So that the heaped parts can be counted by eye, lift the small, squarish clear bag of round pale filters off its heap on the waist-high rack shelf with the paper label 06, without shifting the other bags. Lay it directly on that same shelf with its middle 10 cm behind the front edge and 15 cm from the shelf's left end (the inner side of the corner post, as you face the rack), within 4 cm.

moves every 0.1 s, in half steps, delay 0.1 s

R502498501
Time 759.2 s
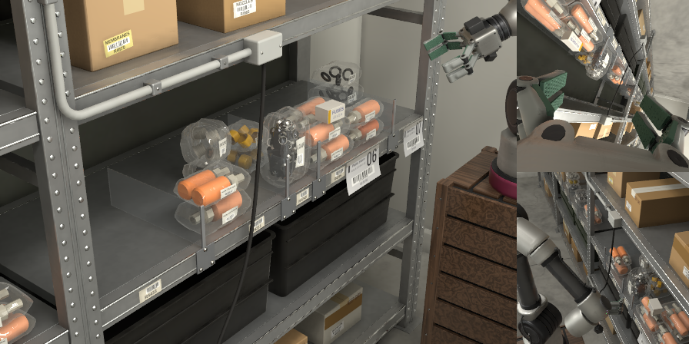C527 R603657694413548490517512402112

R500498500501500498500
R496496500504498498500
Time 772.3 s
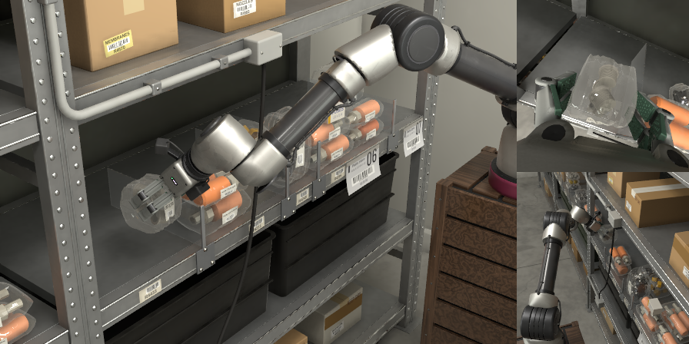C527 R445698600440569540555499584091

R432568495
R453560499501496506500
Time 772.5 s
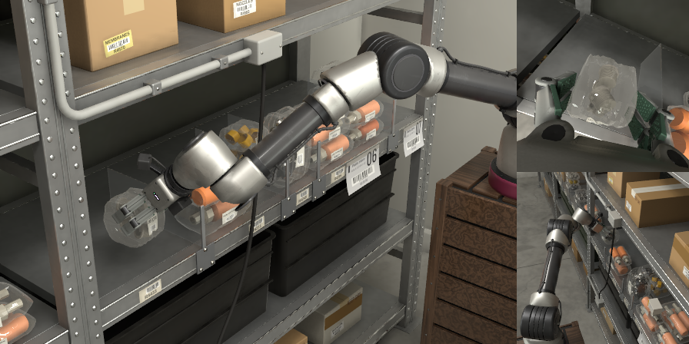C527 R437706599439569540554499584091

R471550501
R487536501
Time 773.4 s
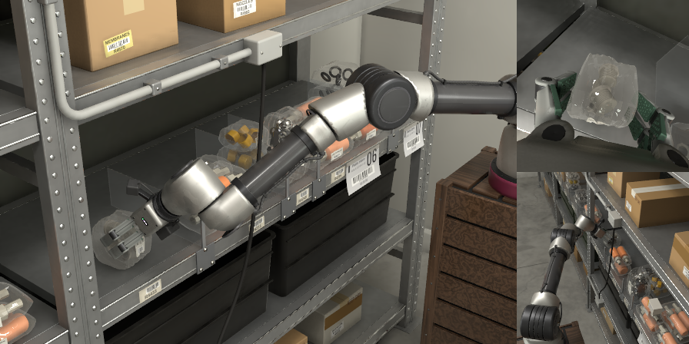C527 R432717599437568538552500585091

hold
hold
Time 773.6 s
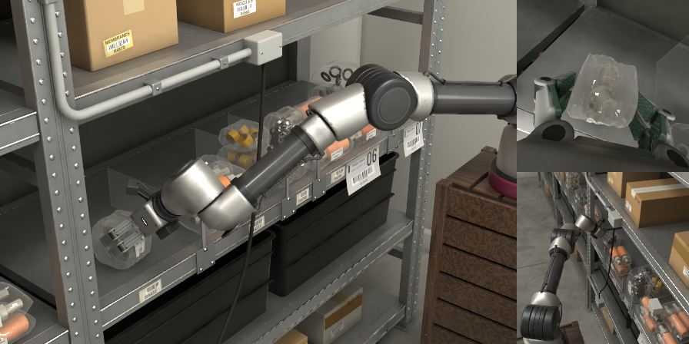C527 R431717599437568538552500585098

hold
hold
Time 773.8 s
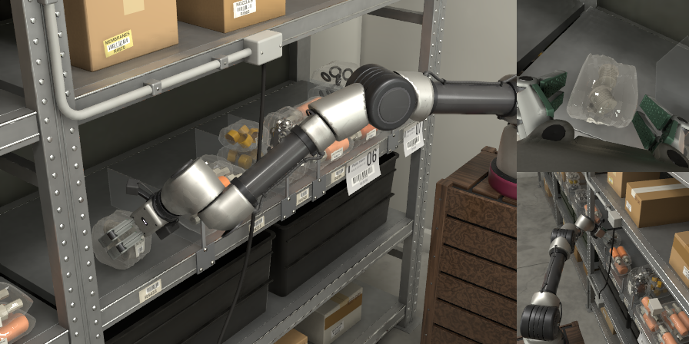C527 R432717599437568538552500585112

R504496500
R508492498
R513484494
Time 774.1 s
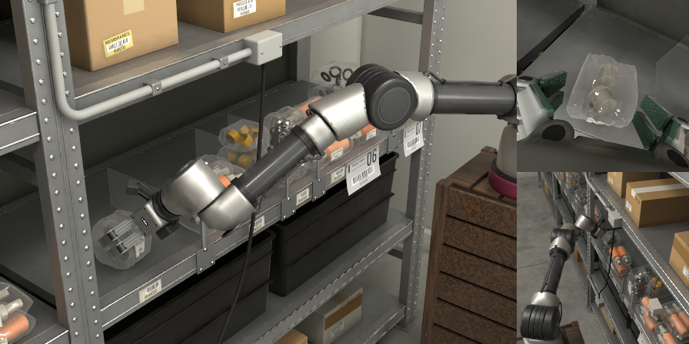C527 R432717599437568539552500585112

R525470487
R536460480
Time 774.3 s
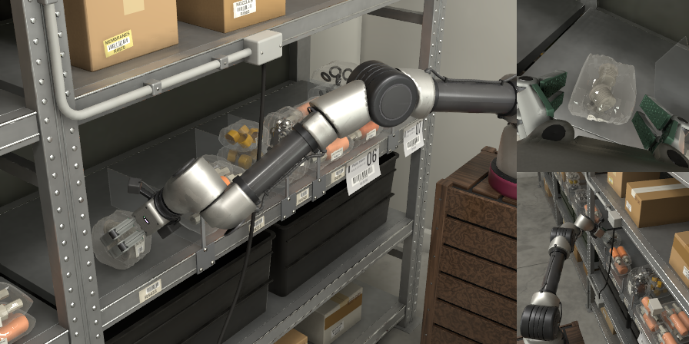C527 R433716598437568538552500585112

R549444472
R558438468
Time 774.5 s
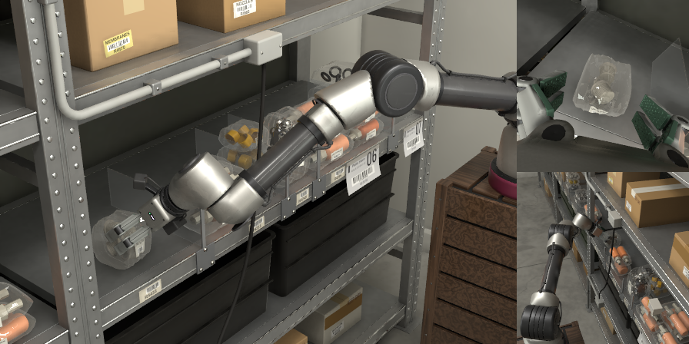C527 R437712596437568538552500585112

R565430465
R563432464
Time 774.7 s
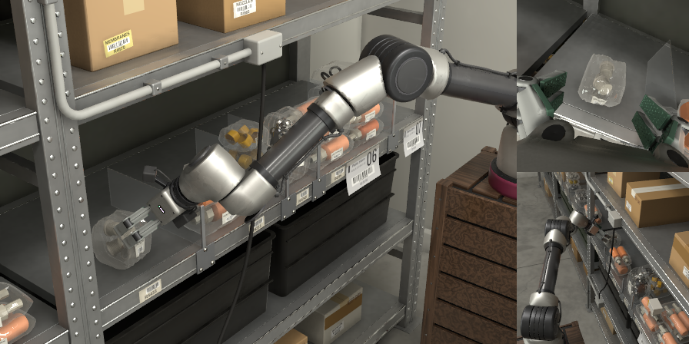C527 R442706592437567538552500585112

R554440470
R544452476
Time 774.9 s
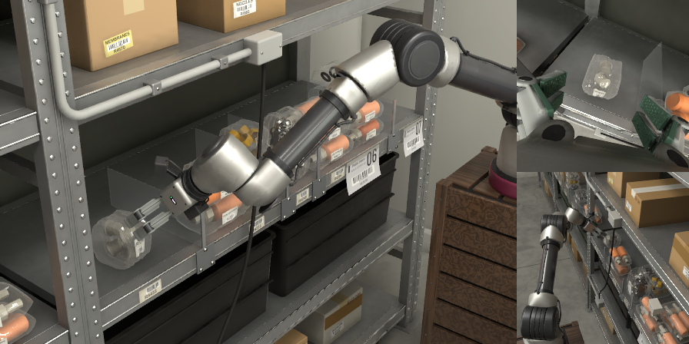C527 R448699589437567538552500585112

R531466484
R521478490
